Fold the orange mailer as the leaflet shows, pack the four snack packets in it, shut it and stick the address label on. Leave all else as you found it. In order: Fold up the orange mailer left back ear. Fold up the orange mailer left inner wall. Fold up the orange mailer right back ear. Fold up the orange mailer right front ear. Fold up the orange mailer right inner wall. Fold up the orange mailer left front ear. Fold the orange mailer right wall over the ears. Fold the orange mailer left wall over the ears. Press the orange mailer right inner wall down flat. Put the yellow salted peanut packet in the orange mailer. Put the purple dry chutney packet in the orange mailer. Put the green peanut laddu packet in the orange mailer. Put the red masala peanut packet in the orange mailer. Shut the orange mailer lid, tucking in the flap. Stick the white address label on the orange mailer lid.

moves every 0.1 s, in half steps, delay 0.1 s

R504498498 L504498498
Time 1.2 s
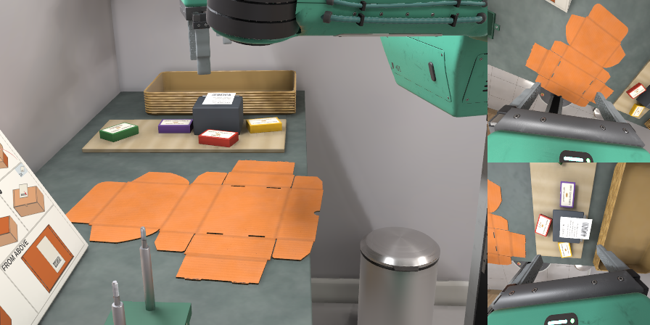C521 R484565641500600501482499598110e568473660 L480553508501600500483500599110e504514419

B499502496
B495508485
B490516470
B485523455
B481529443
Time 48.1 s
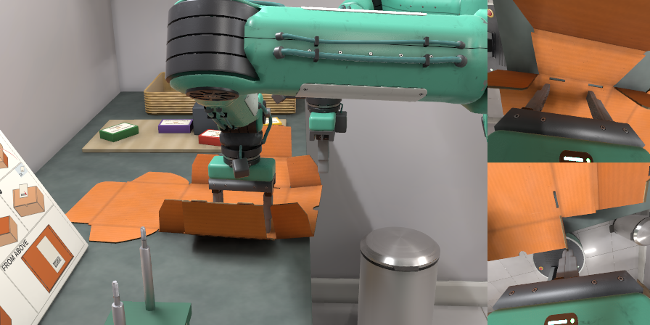C521 R534615542501600500520499598000e573542624 L495626499500600500402500518075e491529416

R454474509
R449482509
R449488507e485488489
R446500506
R446510506
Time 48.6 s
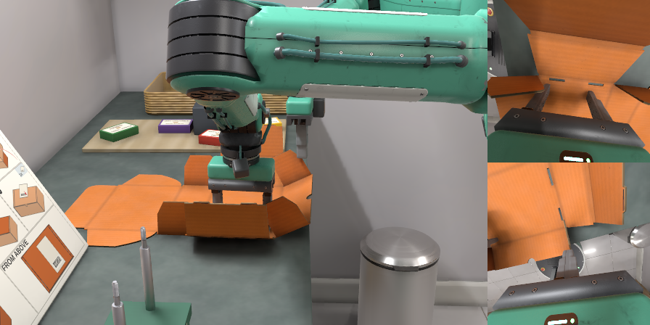C521 R524609544501600500520500598000e570539622 L495626499500600500402500517074e491529416

R450520504
R458522505
R475500502
R484474503
R450460510500500504500e489476489
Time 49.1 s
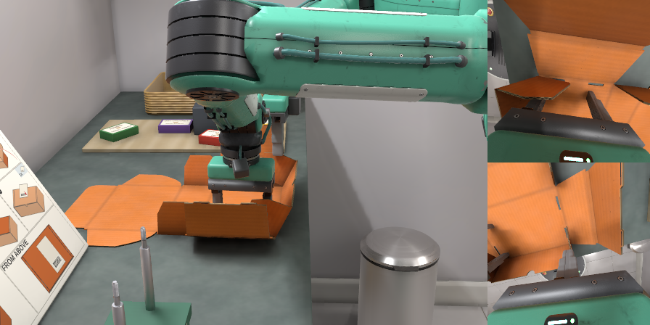C521 R513608545500600501520499598000e566538619 L495626499500600500402500517074e491529416

R408462518499500509500
R380480521501500513500
R372494522503500512500
R372500522503500512500e457504455
R374504521501500513500e455504450
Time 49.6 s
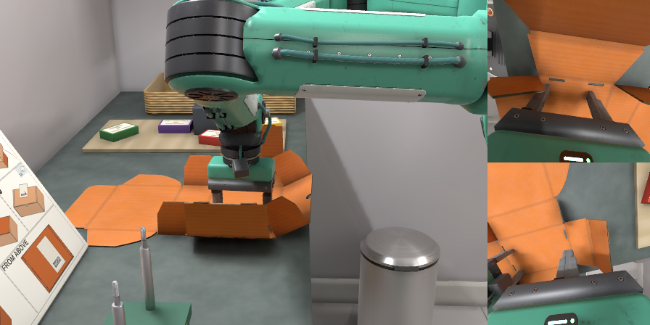C521 R486601551493600502520500598000e558536611 L495626499500600500402500517074e491529416

R379516521502500514500
R389536519504500514500
R427572514504500514500
R470600506503500512500e494552485
R495574504501500508500e504536498
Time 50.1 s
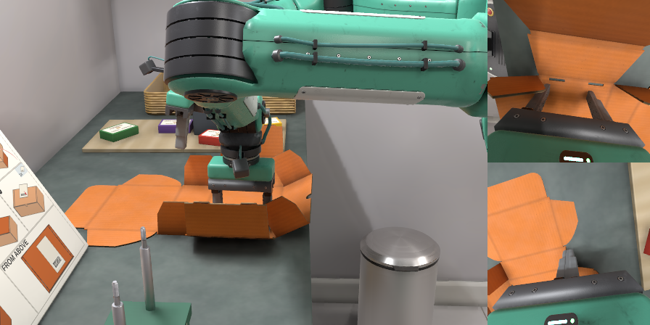C521 R462609556484599504520500598000e550541601 L495626499500600500402500517074e491529416

R501530502e502514499
hold
hold
R510490487501492502500
R518480477500486504500
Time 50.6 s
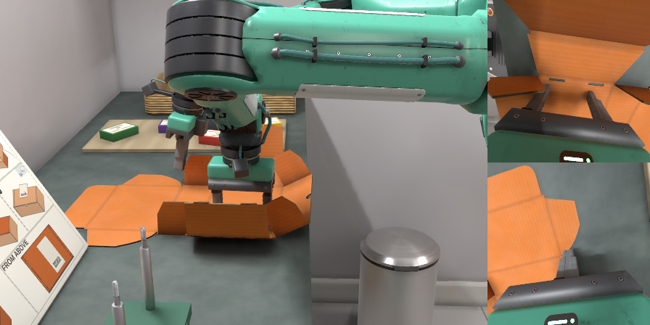C521 R461619556480598504520500598000e550545601 L495626499500600500402500517074e491529416

R526470480501490506500
R535468490501496506500
R543470495501498506500
R548472495500500504500
R554484494501500502500e523484527
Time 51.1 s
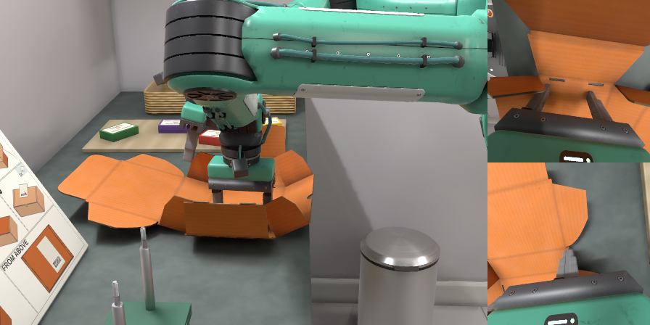C521 R467612553474596503513500599000e554542607 L495626499500600500402500519074e491529416

R556498494501500502500
R556508494501500502500
R556514494501500502500
R553524492501500502500
R547530493501500502500
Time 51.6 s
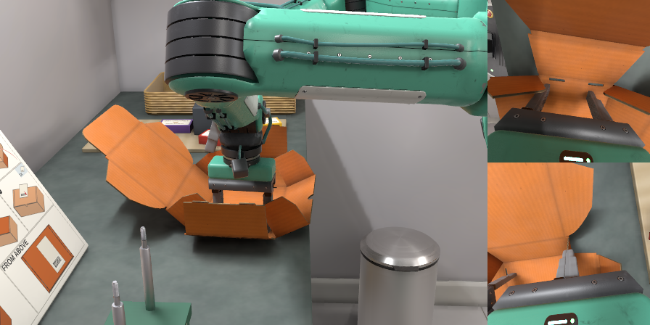C521 R479607551468595504513501599000e561538614 L495626499500600500402500520074e491529416

R540534496
R532534499502500499500
R528532499
R522530501
Re500502500
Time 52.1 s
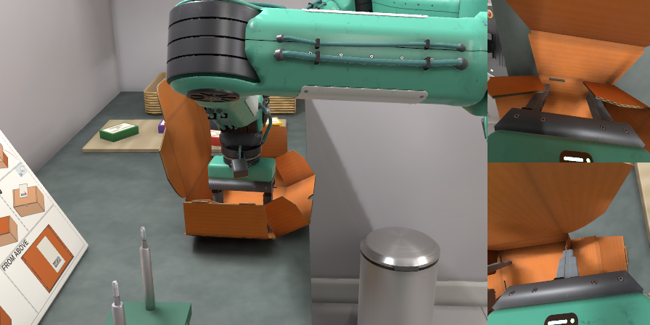C521 R489610549465594504513501599000e565541618 L495626499500600500402500520074e491530416

hold
hold
hold
hold
L508484494499496503500
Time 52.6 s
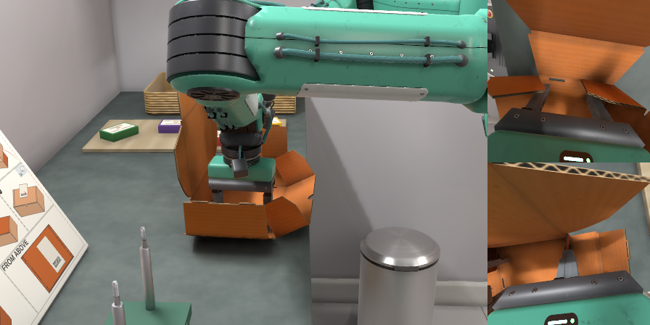C521 R491611549465594504513501599000e565540618 L495626499500600500402500520074e491529416

L517450493500496504500
L522422495501498506500
L533418495501498506500
R500518504 L553442492e509454490
L570470485502498504500
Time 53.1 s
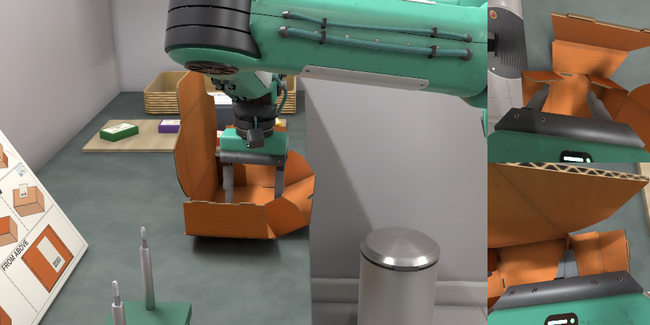C521 R491611549465594504513501599000e566540618 L503610497496600501402496517075e493519413

L567494467500498504500
L549504453500498504500
R497516503 L508510468
L470508491
L450498506
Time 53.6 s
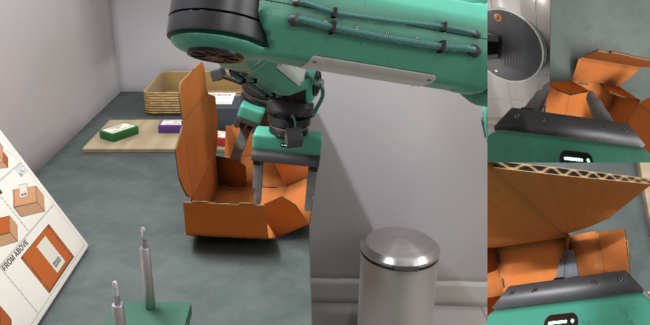C521 R491611549465594504513501599000e566540618 L512611490493600501402493516075e494517408

L447486508
L445486508e501494497
L442494507e500496500
L445506508
L449514507500500500500
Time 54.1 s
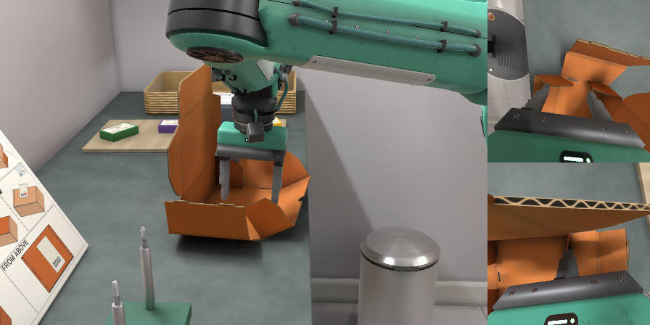C521 R490612549465594504513500599000e565540618 L496609493493600501402493516075e494517407

L465516504499500494500
R503504501 L486514502497500488500
R503464501500500500500 L497508499498500490500
R502418506496502506500 L500504500
R503398527491504515500
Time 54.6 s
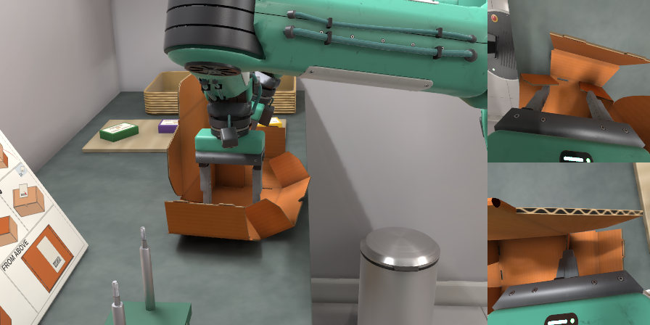C521 R491604549464593503513502599000e567537619 L491611493499600499401499516074e494520408

R506412556485506522500e576476557 L502506499
R512446589485506526500e603494567
R514474609483506527500e624512571
R516502613483506527500
R511520602483506527500
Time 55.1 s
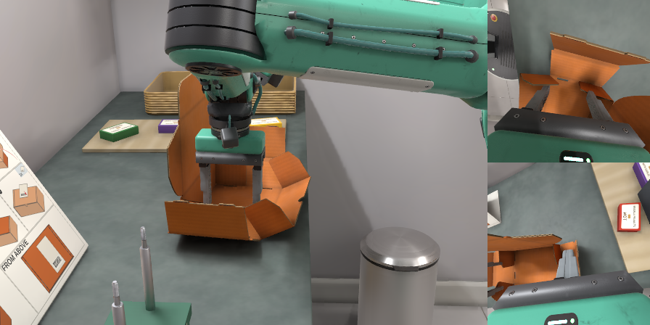C521 R494592572444583494516518597000e595537635 L491611493499600500401499516074e494520408

R506562560483508527500
R502590514484506524500
R501570493489504515500
R501526493
hold
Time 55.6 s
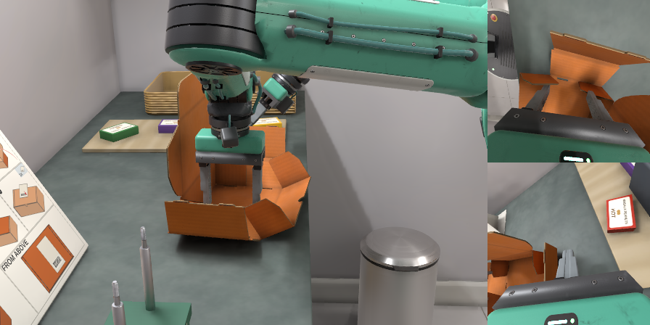C521 R495606580431571488516531594000e607548639 L491611494499600499401499516074e494520408

hold
hold
hold
R498464481508500488500e470470495
R499432461514500477500e436448484
R494436431518498471500e404446469
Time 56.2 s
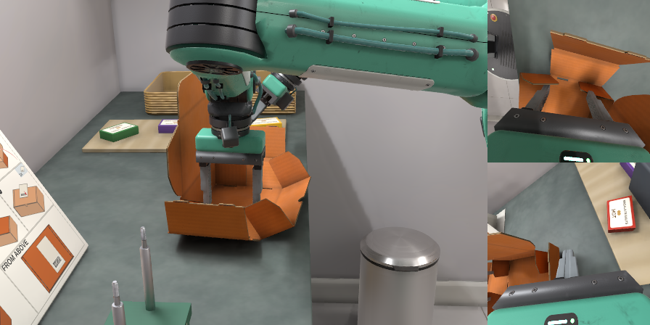C521 R495599576436577492519526595000e601543637 L491611494499600499401499516074e493520408

R488468410518498471500e380462453
R482500401518500471500e369476436 Le499506503
R482524406518500471500e372486424
R488556425517500469500e390502425
R492574447514500472500e413516433
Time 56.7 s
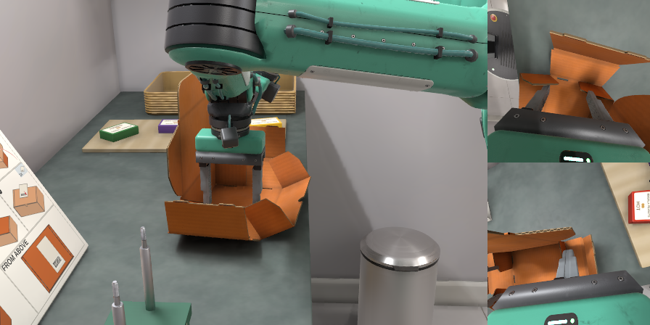C521 R490601553460591504522505597000e571537622 L491611494499600500401499516074e494520408

R499572472510500483500
R502556488
R504530498
hold
R503518501
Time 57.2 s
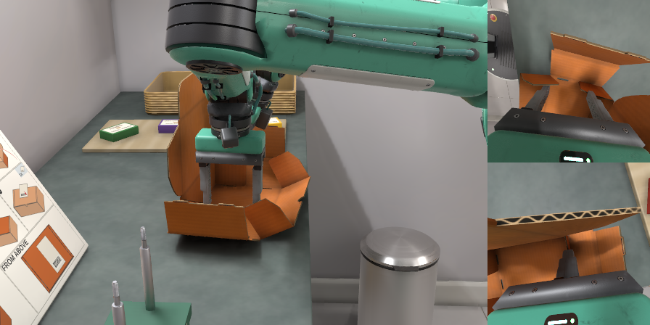C521 R490611550466594508523500597000e564541617 L491611493498600500401498516075e493520408

hold
L502500499498500496463
L506472499498502496500
L513444499499504498500
L532436493502506499500
L551456482500506500500
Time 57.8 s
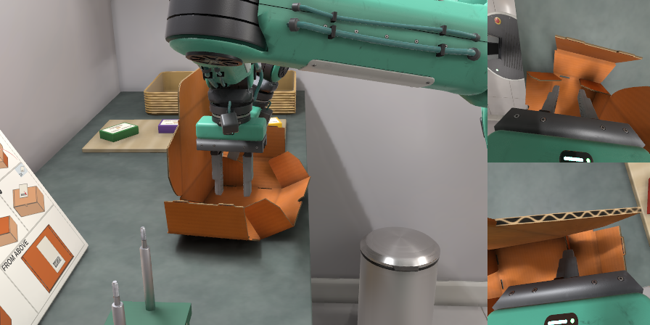C521 R490611550466594508523500597000e564541617 L494602493499600500402500519038e495516405

L559492479500506500500
L553524482499506498500e499504494
L532526489
L512510497
hold
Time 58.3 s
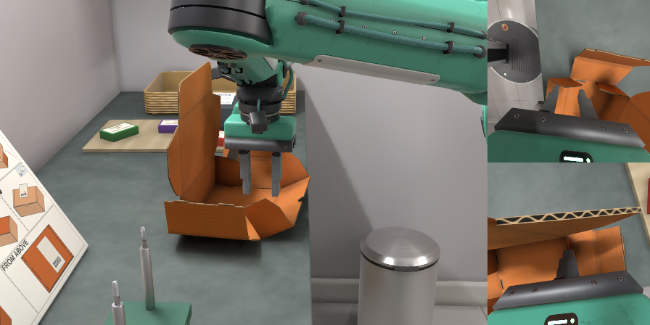C521 R490611550466594508523500597000e564541617 L504604489500600499403500523038e495515403

hold
L497512499
L493522499
L483518501
L476504504
L470502506
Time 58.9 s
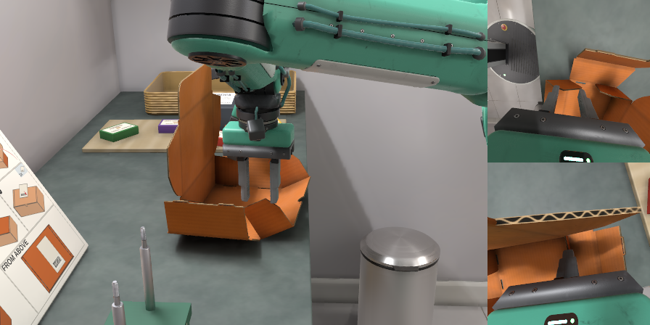C521 R490611550466594508523500597000e564541617 L502607489500600499403501523038e495517404

L468504507
L468506507
L469510509
L471514508
L471516508
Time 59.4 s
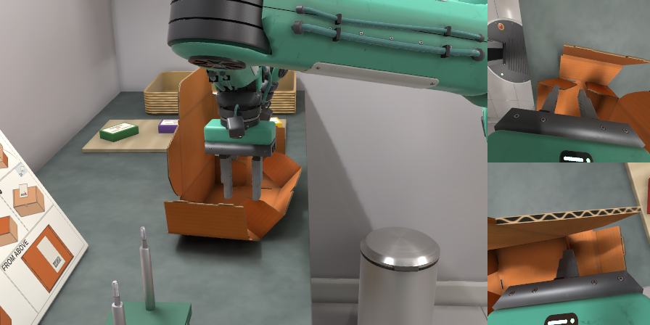C521 R490611550466594508523500597000e564541617 L494606491501600499403501523038e494519405

L473518507
L473520509
L475522508
L478524505
L484524503e497508512
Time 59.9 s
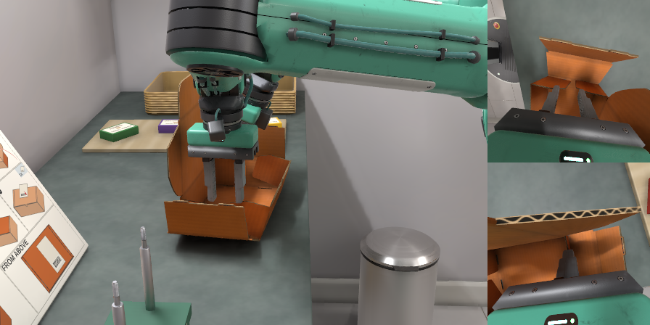C521 R490611550466594508523500597000e564541617 L487609493501600499403501523037e493521407

R503510501 L494524501
R503470501498500501500 L500520500
R502424506496502506500
R505398526491502515500e548458541
R510412554486504523500
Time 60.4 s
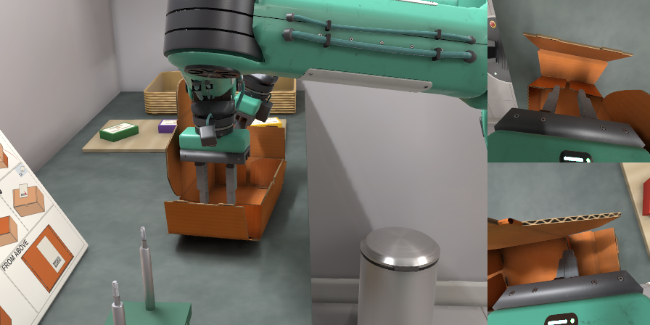C521 R490601551463593507523502597000e569535621 L485610494500600500403500523037e493521408

R513444588486504528500
R515474607484504529500
R517502610484504529500e628528565
R516522598486504528500e618530547
R509562557486504528500e582546528
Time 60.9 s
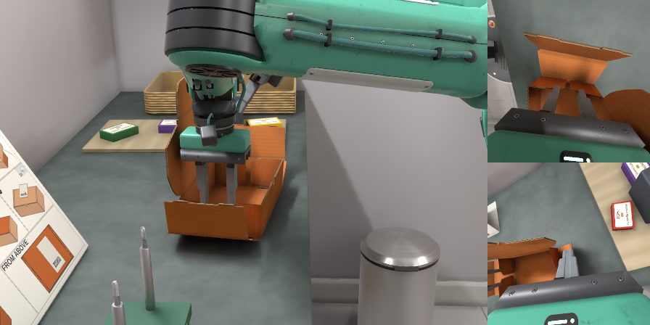C521 R494592575441581497524521595000e599539637 L485610494499600500403500523037e493521408

R502588514487504525500
R499568494492502517500
R499526494
hold
hold
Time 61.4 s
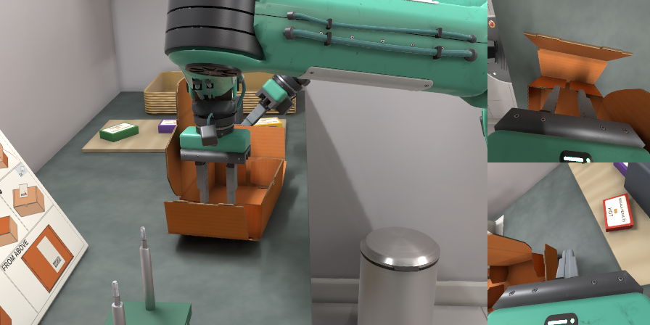C521 R495606579430571493522531593000e606548638 L485610494499600500403500523037e493521408

hold
hold
R494506476474500505540
R489510453450502510540
R486508436438502513536
R486502426440500512500
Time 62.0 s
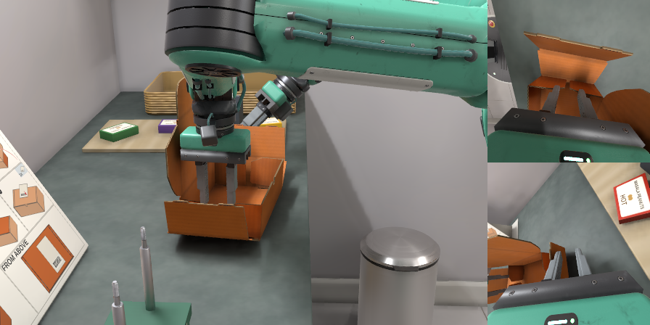C521 R492608571425562475520557580042e607554638 L485610494499600500403500523037e493521408

R487504423452500510500
R487508423466500508500
R487510429486498504500e465546478
R488510436504498500500e451526477
R490512446530500494500e434508474
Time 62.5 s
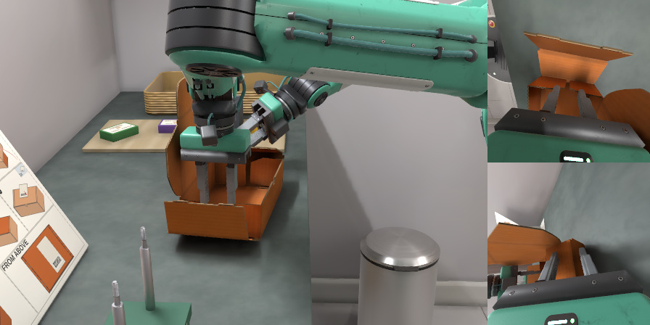C521 R488609553422550461515575565042e601566633 L485610494500600500403500523037e493521408

R492516456552500489500
R495524472564500486500
R498536486565500485500
R500544489559498486500e416486455
R499546492554498488500e424490454
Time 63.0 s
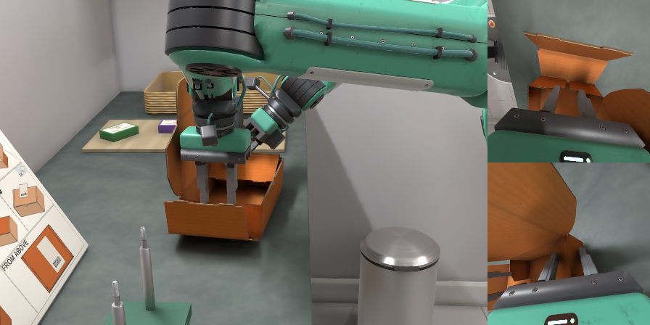C521 R487616547429570493522532592042e580564625 L485610494499600500403500523037e493521408

R498542496539500490500
R499536498527500493500
R501532497524500494500
R500536496524500494500
R498532494516500497500
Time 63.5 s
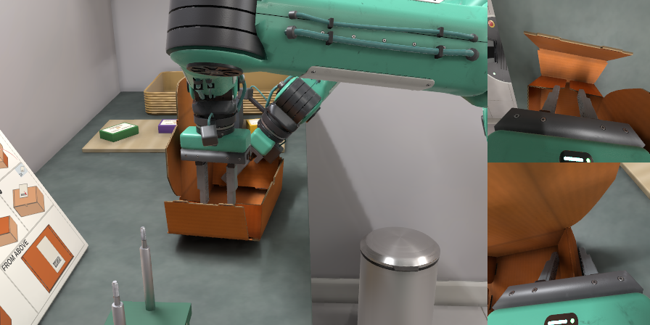C521 R487621547435575511523506597042e571562619 L485610494499600500403499523037e493521408

R497522497
R497506503
R499492509502504506500
R502488519e508492509
R500488522
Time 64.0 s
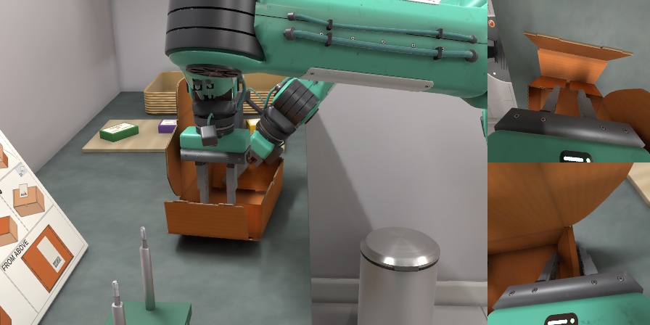C521 R487621547437576515522500597042e569562617 L485610494500600500403500523037e493521408

R503494516
hold
hold
R500498500
hold
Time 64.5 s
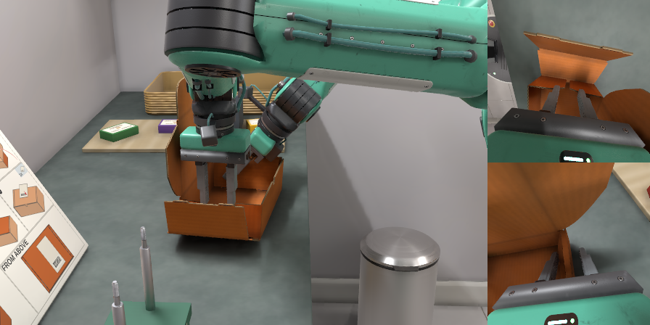C521 R488620550435575515523500597042e571560619 L485610494500600500403500523037e493521408

hold
hold
R500498500500500500467
hold
hold
hold
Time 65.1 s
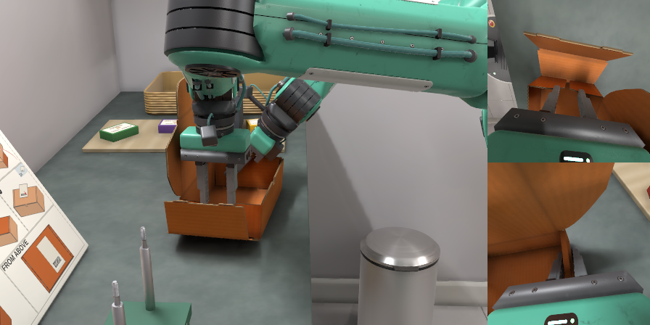C521 R488620550435575515523500597009e571560619 L485610494500600500403500523037e493521408

R501500502500500500497
hold
R500504500
R500510500
R501516502
R501522502
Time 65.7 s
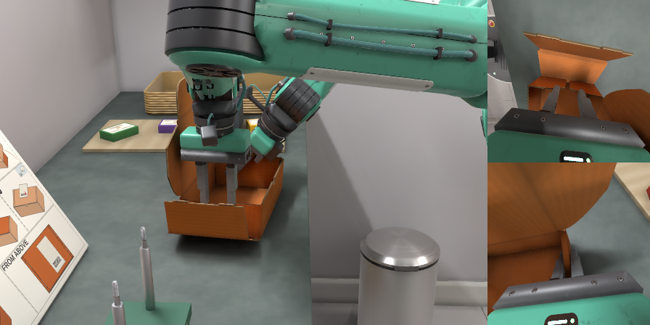C521 R488620550435575516523500597009e571561619 L485610494499600500403499523037e493521408

R501530502
R501536502
R501538502498500501507
hold
hold
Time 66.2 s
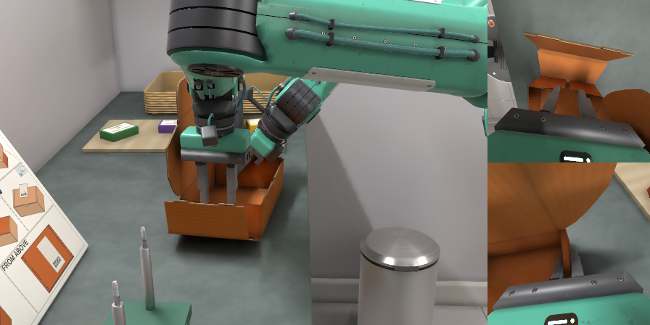C521 R488622550436575515523500597010e571562619 L485610494499600500403499523037e493521408

hold
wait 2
R500526500502500504527 L506482498499500498505
R501526502 L505446496498504501500
R500524504506500504500 L499422492497524514500
R499520509512500503500 L491418484495546528500
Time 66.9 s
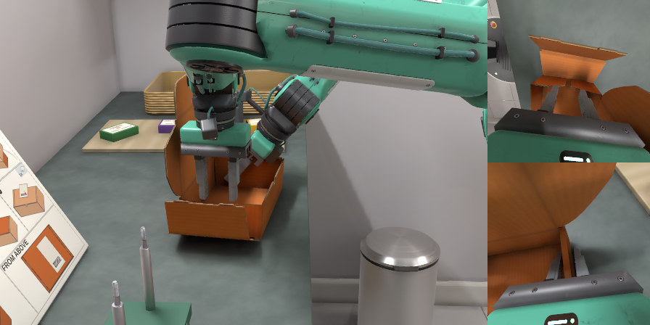C521 R488622550437576515523499597037e570561618 L485604493498600499403498525041e495516406

R501520513523500503500e480500483 L480438463494560537500
R500520515529500501500 L469462442492562538500
R500520511522500501500 L460480428492562538500e530482422
R499518507509500505500 L460488426492562538500e535490413
R498518501495500509500 L460492426492564538500e541506398
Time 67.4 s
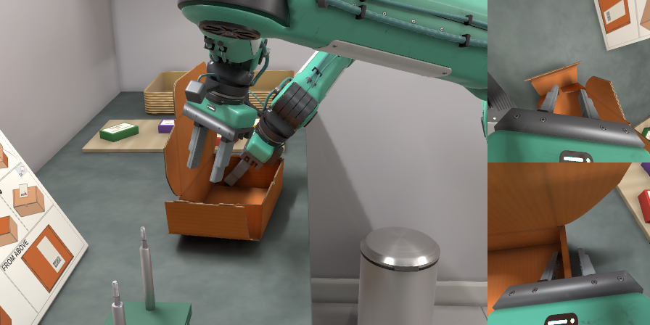C521 R488622552440576527522484596036e566559616 L478592480466594504435473571041e502508389

R497518497485500511500 L461496430492562538500
R498518494481500510500 L465518439493562540500e543558392
R496518495481502510500 L472542455492562538500e538588401
R497518497489502509500 L484566478492564538500e530602428
L498572505498558536500e523600451
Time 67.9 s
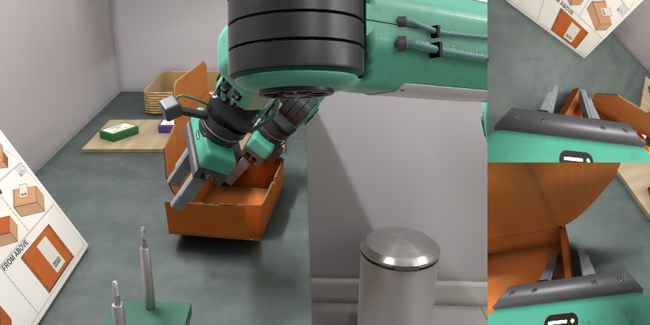C521 R488622550437576515523499597036e570561619 L468597465443578526495466594041e512524363

R499518503501500506500 L510556535520536522500e515588470
L513528555543514503500
L513508555545502494500
L510502544535500491500
L509498535527500493500
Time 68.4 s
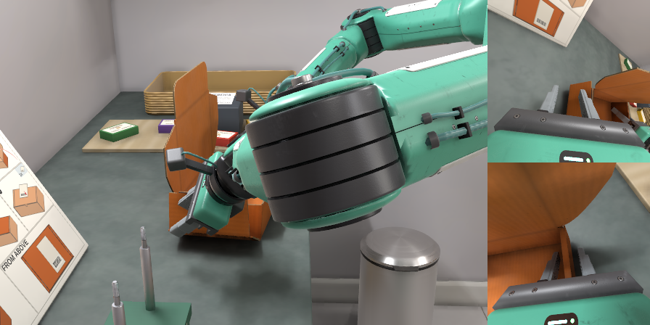C521 R488622550437576514523500597036e570561619 L471607474443561555519445581041e515541358

L509500535525500493500
L509502537526500495500
L510506544524500496500
L511508545522500495500
L512506554514500496500
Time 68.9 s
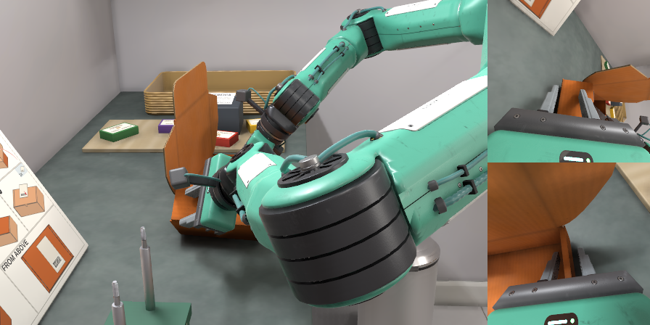C521 R488622550437576514523500597036e571561619 L473607484447550568515427566042e518562358

L512506560503500501500
L512508558483500505500
L510514548460500508500
L507520536442500512500
L505530522436500512500
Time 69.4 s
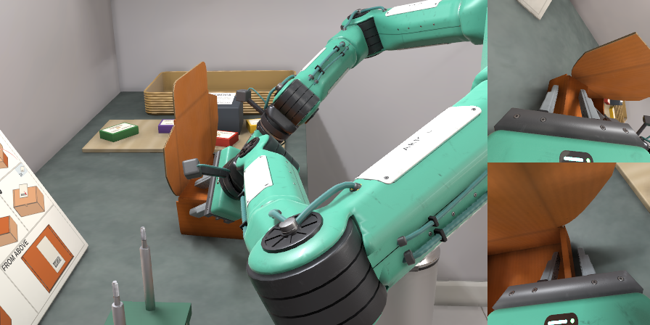C521 R488622550437576514523500597036e570561619 L476610497445557560518438576042e509569374

L503536512436500512500
L502544510442500512500
L501544506454500509500
L500538504467500505500
L501534502475500502500e484496544
